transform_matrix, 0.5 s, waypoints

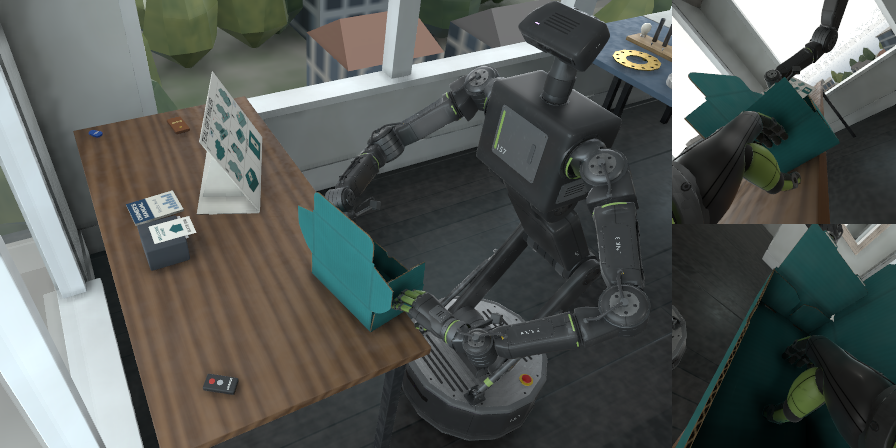R 518 -41 17, 7 1 -100, 1 100 1, 77, tips 16 -1 124, 21 91 125, 4 92 125, -12 92 121, -27 93 108. L 466 152 61, 15 -60 -78, -18 76 -62, 54, tips 15 -12 125, 21 -81 126, 4 -80 125, -13 -83 121, -27 -84 109. Base. Camera 1064 841 1134, -36 -66 -66, -89 45 3
right matrix: -0.998 0.006 0.070 0.518 0.007 1.000 0.012 -0.041 -0.070 0.013 -0.997 0.017; gripper: 0.077; thumb: 0.016 -0.001 0.124; index: 0.021 0.091 0.125; middle: 0.004 0.092 0.125; ring: -0.012 0.092 0.121; little: -0.027 0.093 0.108
left matrix: -0.973 -0.179 0.148 0.466 -0.232 0.762 -0.605 0.152 -0.004 -0.622 -0.783 0.061; gripper: 0.054; thumb: 0.015 -0.012 0.125; index: 0.021 -0.081 0.126; middle: 0.004 -0.080 0.125; ring: -0.013 -0.083 0.121; little: -0.027 -0.084 0.109
base: 0.000 0.000 0.000

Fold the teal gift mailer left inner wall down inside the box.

right matrix: -0.998 0.004 0.066 0.516 0.004 1.000 0.004 -0.043 -0.066 0.004 -0.998 0.003; gripper: 0.073; thumb: 0.015 0.003 0.124; index: 0.021 0.092 0.126; little: -0.028 0.094 0.107
left matrix: -0.972 -0.178 0.155 0.477 -0.236 0.736 -0.634 0.102 -0.001 -0.653 -0.757 0.087; gripper: 0.055; thumb: 0.015 -0.011 0.124; index: 0.021 -0.083 0.125; middle: 0.004 -0.082 0.125
